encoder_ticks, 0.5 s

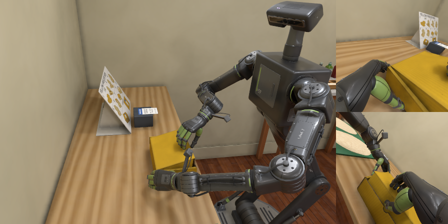R joints 45 26 -73 120 6 -69 56, 439 38 920, 30 17 -94, 81 47 34, 40, tips 16 20 124, 21 76 125, 4 75 125, -13 72 122, -28 74 109. L joints 57 44 -78 70 129 -34 -15, 554 147 852, -22 -68 -70, -95 31 0, 96, tips 15 12 123, 21 -106 124, 4 -107 125, -13 -107 122, -28 -104 102. Torso joints 454. Base. Camera 686 914 1565, -15 -87 -47, -99 16 2
2561,2346,1218,3417,2122,1265,2686,40,16,20,124,21,76,125,4,75,125,-13,72,122,-28,74,109,2693,2549,1157,2842,3513,1658,1882,96,15,12,123,21,-106,124,4,-107,125,-13,-107,122,-28,-104,102,454,0,0,2048

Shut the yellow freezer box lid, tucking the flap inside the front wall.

2642,2274,1241,3315,2379,1133,2609,47,15,16,125,22,78,126,4,78,125,-13,78,122,-28,80,109,2692,2549,1157,2842,3513,1658,1882,96,15,12,123,21,-106,124,4,-106,126,-13,-107,122,-28,-104,102,454,0,0,2048
